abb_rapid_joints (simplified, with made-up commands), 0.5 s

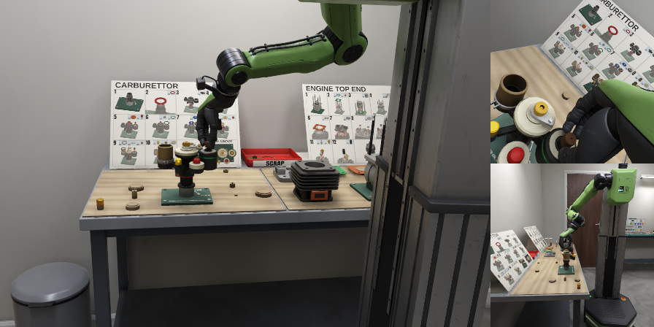R joints -32 44 120 -79 90, 289 -404 151, -1 2 -100, 46 -89 -2, 19, tips 16 29 124, 24 63 125, 7 63 125, -10 40 65. Torso joints 859. Base. Camera 220 719 414, -2 -96 -27, -100 1 4
MoveAbsJ [-32.0,43.5,120.4,-79.3,89.8], v10, fine, tool0;
g_MoveTo 19.0;
Set_thumb [15.7,29.5,124.5];
Set_index [23.9,63.5,125.2];
Set_middle [6.5,63.4,124.9];
Set_ring [-9.8,40.2,64.6];
Set_torso [858.5];
Set_base [0.0,0.0,0.0];

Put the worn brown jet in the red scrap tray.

MoveAbsJ [-15.2,32.8,113.0,-111.0,115.8], v300, fine, tool0;
g_MoveTo 9.7;
Set_thumb [15.4,34.5,124.5];
Set_index [23.9,59.6,125.2];
Set_middle [6.5,58.0,125.6];
Set_ring [-9.8,40.2,66.2];
